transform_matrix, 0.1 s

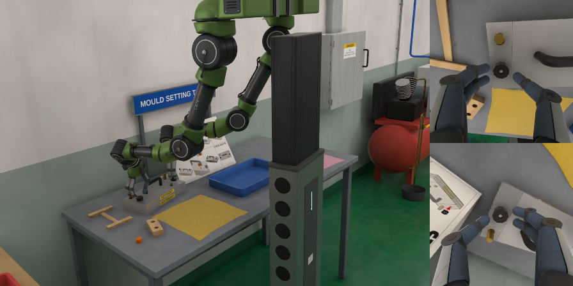R 574 -48 86, -1 1 -100, -57 82 1, 39, tips 0 -29 146, 12 27 147, -12 27 146. L 555 205 87, 0 1 -100, -5 -100 -1, 39, tips 0 29 145, 12 -28 146, -12 -28 146. Base. Camera -740 1349 833, 57 -76 -30, -81 -59 -5
right matrix: -0.823 -0.568 -0.009 0.574 -0.568 0.823 0.008 -0.048 0.003 0.011 -1.000 0.086; gripper: 0.039; thumb: 0.000 -0.029 0.146; index: 0.012 0.027 0.147; middle: -0.012 0.027 0.146
left matrix: 0.999 -0.051 -0.002 0.555 -0.051 -0.999 0.006 0.205 -0.002 -0.006 -1.000 0.087; gripper: 0.039; thumb: 0.000 0.029 0.145; index: 0.012 -0.028 0.146; middle: -0.012 -0.028 0.146
base: 0.000 0.000 0.000

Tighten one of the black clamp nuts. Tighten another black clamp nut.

right matrix: -0.397 -0.918 -0.004 0.575 -0.918 0.397 -0.001 -0.048 0.003 0.003 -1.000 0.086; thumb: 0.000 -0.029 0.145
left matrix: 0.870 0.494 0.003 0.556 0.494 -0.870 0.001 0.204 0.003 0.000 -1.000 0.086; thumb: 0.000 0.028 0.145; index: 0.012 -0.027 0.146; middle: -0.012 -0.027 0.146
